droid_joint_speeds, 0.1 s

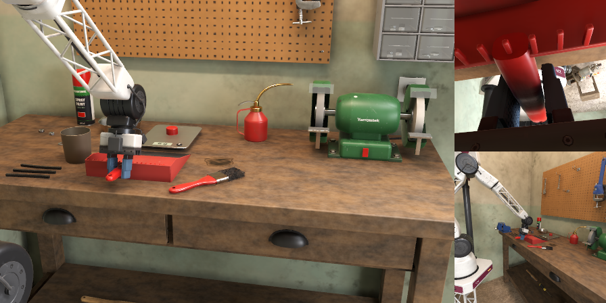R joints -38 -23 54 103 -3 66 -5, 417 305 41, -25 -25 -94, 71 -70 0, 26. Camera -22 -847 551, 52 78 -35, 83 -56 0

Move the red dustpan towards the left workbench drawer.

[0.00, 0.00, 0.00, 0.00, 0.00, 0.00, 0.00, 0.40]
